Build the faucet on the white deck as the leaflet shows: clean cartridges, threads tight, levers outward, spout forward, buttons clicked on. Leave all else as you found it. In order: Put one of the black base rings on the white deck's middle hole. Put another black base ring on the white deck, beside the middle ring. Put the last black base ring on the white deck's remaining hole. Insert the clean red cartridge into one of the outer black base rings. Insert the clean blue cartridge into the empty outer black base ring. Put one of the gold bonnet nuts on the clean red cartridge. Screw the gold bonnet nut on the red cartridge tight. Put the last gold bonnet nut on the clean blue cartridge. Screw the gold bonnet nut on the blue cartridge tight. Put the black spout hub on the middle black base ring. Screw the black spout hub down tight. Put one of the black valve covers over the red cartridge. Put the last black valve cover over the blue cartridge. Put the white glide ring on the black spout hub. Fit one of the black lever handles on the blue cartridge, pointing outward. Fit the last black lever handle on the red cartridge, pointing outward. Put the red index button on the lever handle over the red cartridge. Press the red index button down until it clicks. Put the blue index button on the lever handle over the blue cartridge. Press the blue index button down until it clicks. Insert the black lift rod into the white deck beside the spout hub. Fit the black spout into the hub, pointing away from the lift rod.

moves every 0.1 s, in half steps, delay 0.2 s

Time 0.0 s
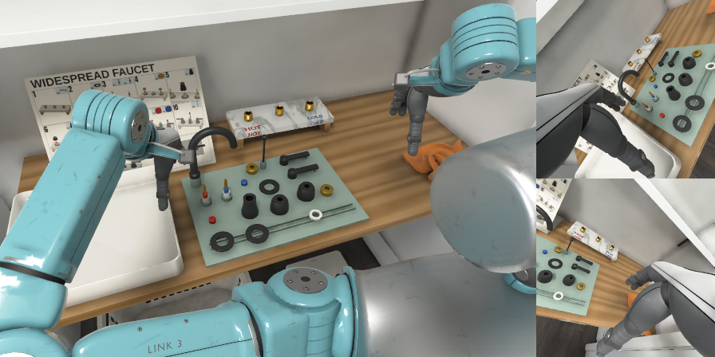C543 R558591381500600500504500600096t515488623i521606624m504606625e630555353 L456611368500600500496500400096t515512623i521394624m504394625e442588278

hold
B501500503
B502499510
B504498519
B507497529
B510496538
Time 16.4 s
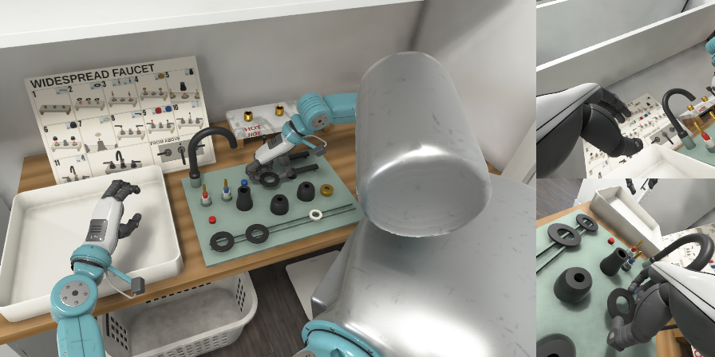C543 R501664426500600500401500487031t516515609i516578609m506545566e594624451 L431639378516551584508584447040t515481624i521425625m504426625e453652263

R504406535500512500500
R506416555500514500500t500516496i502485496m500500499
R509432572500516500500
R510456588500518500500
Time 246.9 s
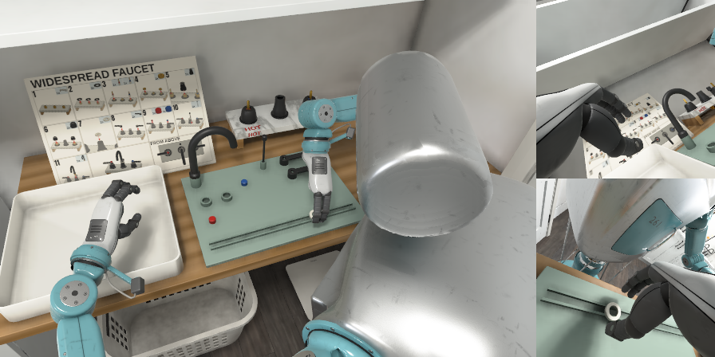C543 R530662399500600500497500400058t515510625i521583625m504584626e592621451 L431639378516552584508584447040t515481624i521425625m504426625e453652263

R500532500t500504500i500495500m500495500
R500526500t500504500m500496500
R500514500t500502500m500499500
Rt501506499i500496499m500498499
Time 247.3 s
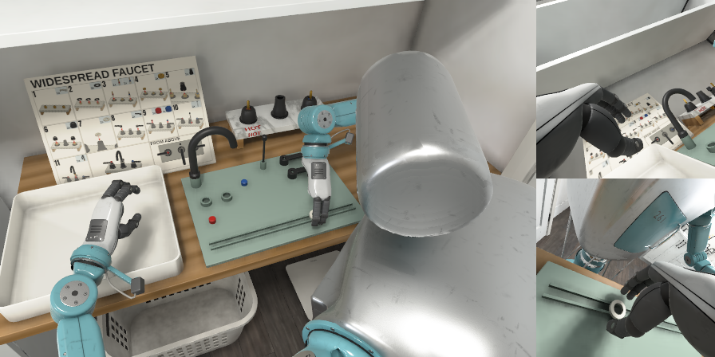C543 R530667399501600500497500400048t515515625i521578625m504578626e592623451 L431639378516552584508584447040t515481624i521425625m504426625e453652263

R500500500t500501500i500499500m500499500
hold
Rt500501500i500499500m500498500
Rt500505500i500495500m500495500
Rm500495500
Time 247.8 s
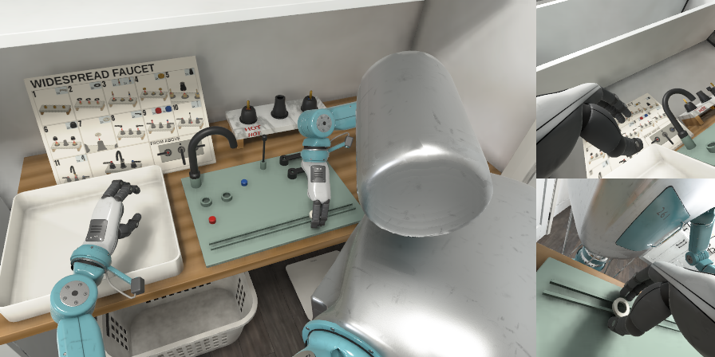C543 R530669399500600500497500400042t515518624i521575625m504575625e592623451 L431639378516551584508584447040t515481624i521425625m504426625e453652263

Rt500504500i500496500m500495500
Rt500504500i500496500m500495500
Rt500504500i500496500m500495500
Rt500504500i500496500m500495500
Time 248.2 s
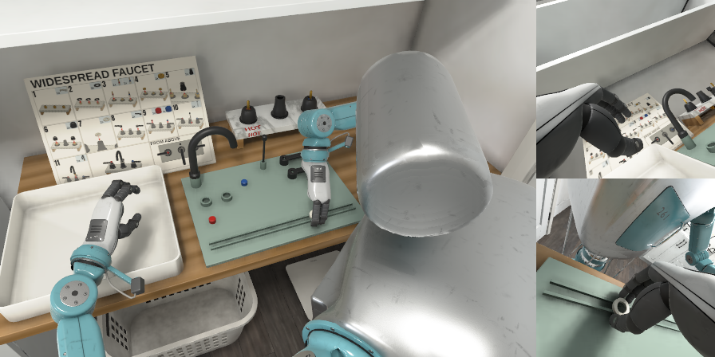C543 R530669399500600500497500400031t515523624i521569625m505569625e592623451 L431639378516551584508584447040t515481624i521425625m504426625e453652263

Rt500501500i500499500m500499500
Rt500505499i500498499m500499499
Rt500510497i500496498m500497498
Rt501511497i500494498
Rm500495499
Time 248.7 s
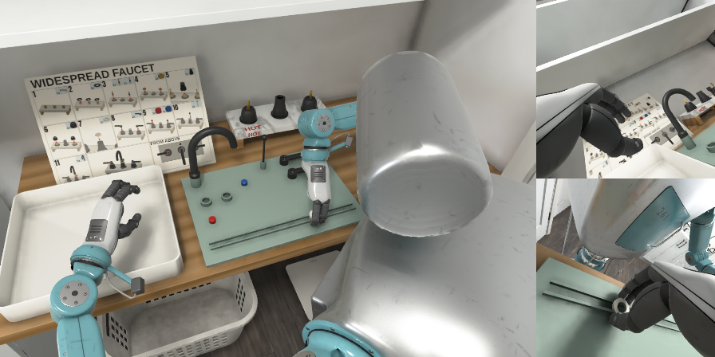C543 R530669399500600500497500400027t515525625i521567625m504567626e592623451 L431639378516551584508584447040t515481624i521425625m504426625e453652263

hold
R500498500t500509498i499494499
R500486503500502500500m500495498
R498472507500504500500
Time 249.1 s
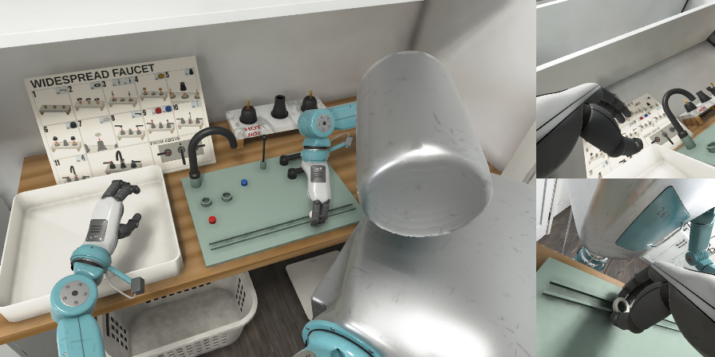C543 R530669399500600500497500400025t516527624i521567625m504567626e592623451 L431639378516551584508584447040t515481624i521425625m504426625e453652263

R495468521500512500500
R491472539500522500500
R488472556500530500500
R485472568500536500500
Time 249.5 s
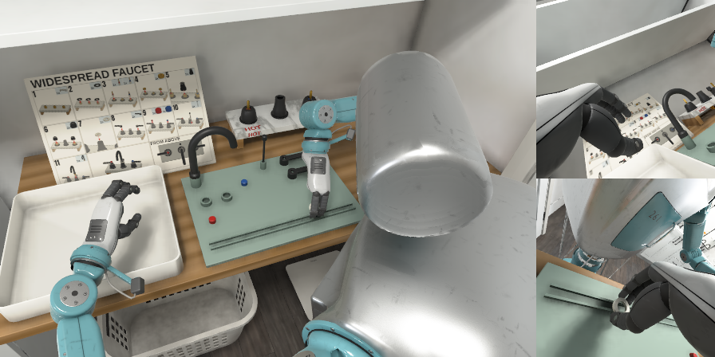C543 R530663402500600500491500400025t516526624i521567625m504566625e593621451 L431639377516551584508584447040t515481624i521425625m504426625e453652263

R483472575500538500500
R483472575500540500500
R483472575501540501500
R483474575501540501500
